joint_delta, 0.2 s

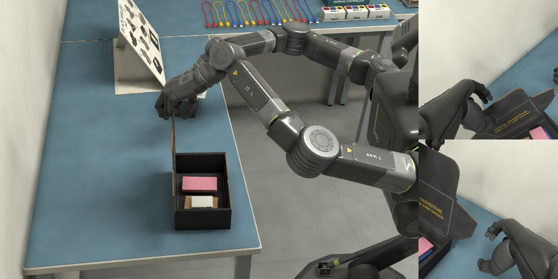R joints 95 48 -82 83 77 -49 35, 657 -218 160, 16 29 -95, 97 13 20, 50, tips 15 14 124, 23 79 125, 6 79 125, -10 40 66, -21 39 59. L joints 111 4 -75 54 60 -84 49, 659 -6 310, 13 1 -99, -99 0 -13, 32, tips 15 -24 124, 23 -70 125, 6 -70 125, -10 -40 66, -22 -39 59. Torso joints 248. Base. Camera 630 1132 1175, -4 -77 -64, -100 4 1

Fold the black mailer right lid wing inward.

R500499500499499500501501t500499500i500500501m500500500r500501500l500500500 L464516490544474515534501t500500500r500500500l500500500 B500500500
